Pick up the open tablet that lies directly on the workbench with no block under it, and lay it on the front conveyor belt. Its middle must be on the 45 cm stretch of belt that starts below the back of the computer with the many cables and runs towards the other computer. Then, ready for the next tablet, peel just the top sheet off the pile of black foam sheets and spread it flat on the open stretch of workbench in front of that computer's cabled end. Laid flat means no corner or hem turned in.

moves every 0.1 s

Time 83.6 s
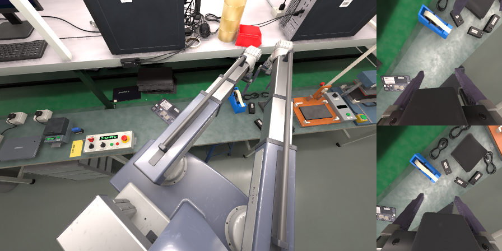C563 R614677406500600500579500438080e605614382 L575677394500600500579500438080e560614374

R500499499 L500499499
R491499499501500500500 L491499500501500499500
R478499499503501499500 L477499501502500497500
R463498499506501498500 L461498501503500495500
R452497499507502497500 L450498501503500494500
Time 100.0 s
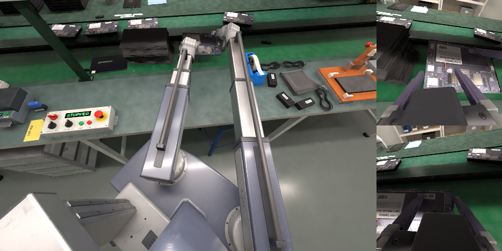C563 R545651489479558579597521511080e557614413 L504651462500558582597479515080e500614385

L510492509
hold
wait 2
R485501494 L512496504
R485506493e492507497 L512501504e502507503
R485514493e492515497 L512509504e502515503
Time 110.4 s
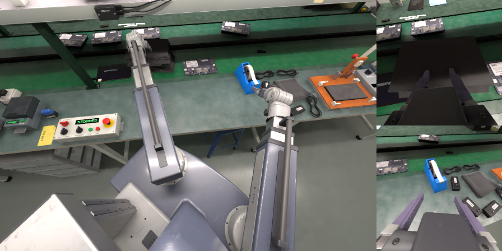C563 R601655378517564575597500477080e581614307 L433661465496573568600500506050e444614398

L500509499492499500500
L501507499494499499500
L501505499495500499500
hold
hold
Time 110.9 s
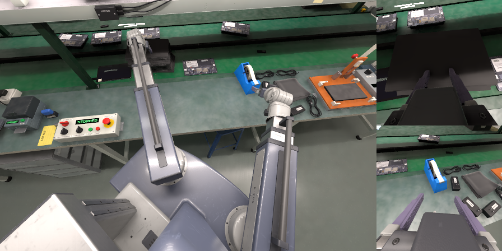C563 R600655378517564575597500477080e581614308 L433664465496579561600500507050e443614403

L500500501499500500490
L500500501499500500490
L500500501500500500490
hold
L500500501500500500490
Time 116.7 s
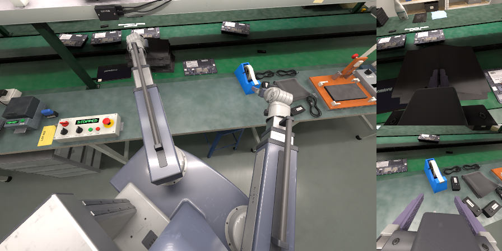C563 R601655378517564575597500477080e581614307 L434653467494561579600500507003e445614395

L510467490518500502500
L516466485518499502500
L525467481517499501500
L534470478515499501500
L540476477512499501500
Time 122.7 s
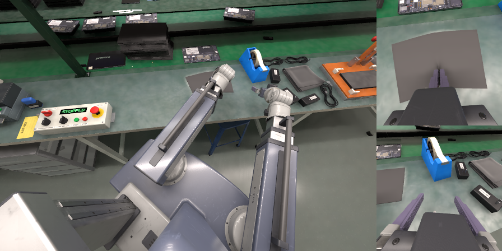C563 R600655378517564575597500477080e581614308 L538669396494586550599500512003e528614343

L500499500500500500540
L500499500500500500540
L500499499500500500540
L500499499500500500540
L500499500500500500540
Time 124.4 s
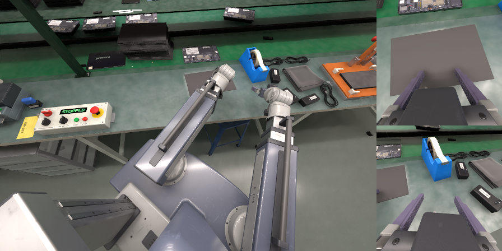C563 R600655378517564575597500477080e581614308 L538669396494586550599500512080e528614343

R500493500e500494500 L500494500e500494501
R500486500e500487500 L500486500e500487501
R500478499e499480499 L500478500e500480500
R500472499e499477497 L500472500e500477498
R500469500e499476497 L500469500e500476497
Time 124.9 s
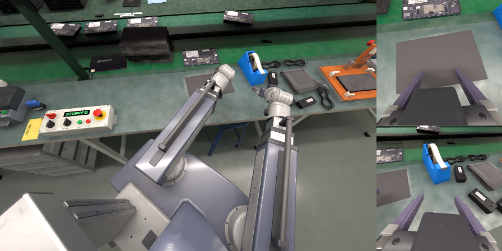C563 R600654378517564575597500477080e581614307 L538668396494586551599500512080e528614343

R500470500e499476498 L500470500499500500500e500476497
R500472500e499477499 L500472500e500477499
R500472500e500477499 L500472500e500477499
R500473500e500477499 L500472500e500477499
R500473500e500477499 L501472500e500477499
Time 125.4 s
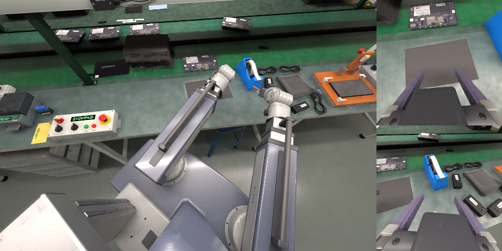C563 R600654378518563576597500477080e581614307 L538668396494586551599500512080e528614343

R500476500e500477501 L501475500e500477501
R500482500e500480502 L500481499e500480503
hold
hold
hold
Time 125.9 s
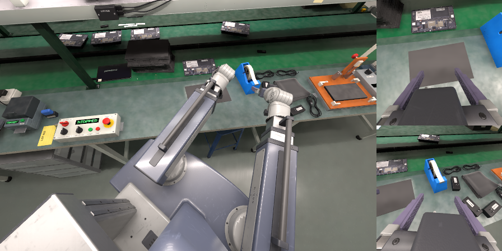C563 R600655378517564575597500477080e581614308 L538669396494587550599500512080e528614344

hold
R500499499 L500499500
hold
hold
hold
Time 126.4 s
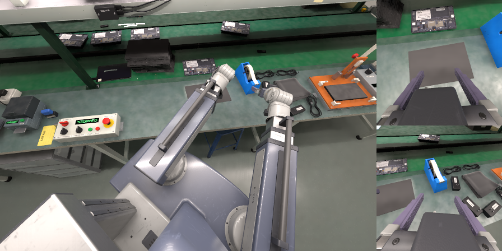C563 R600655378517564575597500477080e581614307 L538669396494586550599500512080e528614344

hold
hold
hold
hold
hold
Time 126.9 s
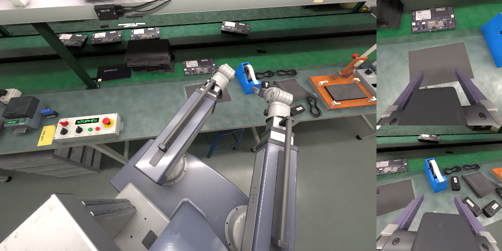C563 R600655378517564575597500477080e581614307 L538669396494586550599500512080e528614343

done
